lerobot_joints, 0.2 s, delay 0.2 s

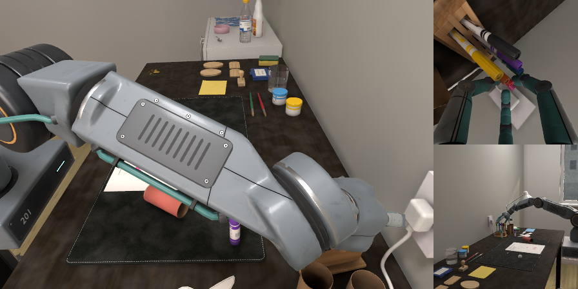R joints 25 67 40 36 67 -103, 835 -179 131, 62 46 -63, 53 34 77, 24, tips 0 -20 147, 17 10 147, -17 10 146. Torso joints 419. Camera 616 -456 480, -1 81 -58, 100 -2 -5
{"j1.pos": 25.5, "j2.pos": 67.3, "j3.pos": 40.4, "j4.pos": 35.9, "j5.pos": 67.4, "j6.pos": -102.7, "grip.pos": 17, "thumb_x.pos": 0.0, "thumb_y.pos": -20.2, "thumb_z.pos": 146.9, "index_x.pos": 17.2, "index_y.pos": 10.3, "index_z.pos": 146.6, "middle_x.pos": -17.1, "middle_y.pos": 10.0, "middle_z.pos": 146.5, "t1.pos": 419.2}

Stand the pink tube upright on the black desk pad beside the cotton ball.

{"j1.pos": 25.7, "j2.pos": 65.8, "j3.pos": 39.5, "j4.pos": 34.1, "j5.pos": 69.4, "j6.pos": -101.3, "grip.pos": 17, "thumb_x.pos": 0.0, "thumb_y.pos": -20.3, "thumb_z.pos": 146.8, "index_x.pos": 17.3, "index_y.pos": 10.5, "index_z.pos": 146.6, "middle_x.pos": -17.2, "middle_y.pos": 10.2, "middle_z.pos": 146.4, "t1.pos": 419.2}
